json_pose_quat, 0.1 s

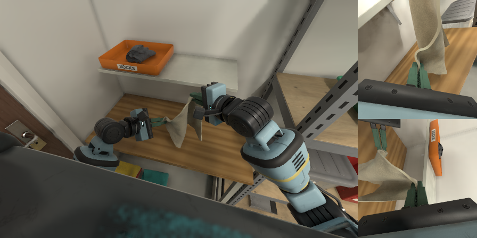R 471 70 1140, 63 69 -35, 23 26 94, 3. L 448 186 1007, 73 -54 -42, -66 -41 -62, 3. Base. Head 15 47. Camera 85 21 1443, 66 18 -73, 26 -97 0
{"right": {"position": [0.471, 0.070, 1.140], "rotation": [0.208, 0.293, 0.767, 0.532], "gripper": 0.003}, "left": {"position": [0.448, 0.186, 1.007], "rotation": [0.034, -0.647, 0.542, -0.536], "gripper": 0.003}, "base": [0.000, 0.000, 0.000], "head": [0.261, 0.822]}

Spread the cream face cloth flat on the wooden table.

{"right": {"position": [0.471, 0.062, 1.138], "rotation": [0.219, 0.315, 0.760, 0.524], "gripper": 0.004}, "left": {"position": [0.449, 0.187, 1.013], "rotation": [0.085, -0.625, 0.574, -0.523]}}
